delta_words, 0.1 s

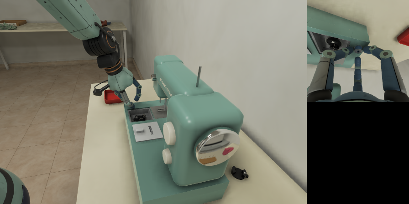R -75 353 580, 32 93 21, -8 -19 98, 27, tips 0 -23 146, 21 12 146, -16 9 145. Base. Camera 447, 1 52 85, 100 -2 0

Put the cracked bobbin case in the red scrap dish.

R up 4t500501501i498499500m500500501
